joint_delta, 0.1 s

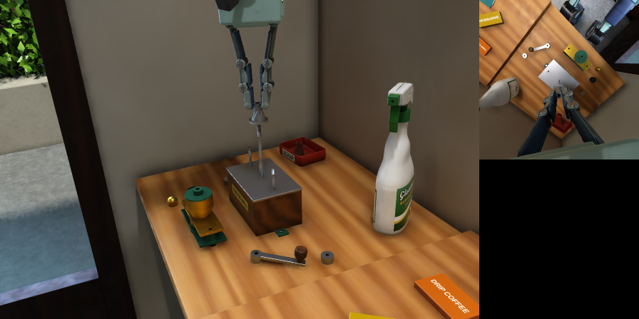R joints 13 27 27 89 -13 67 -35, 544 63 228, 0 0 -100, -78 62 0, 14. Torso joints 240. Base. Camera 195 -597 466, 38 82 -43, 89 -45 -7

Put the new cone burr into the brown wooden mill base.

R499506498508497486502493
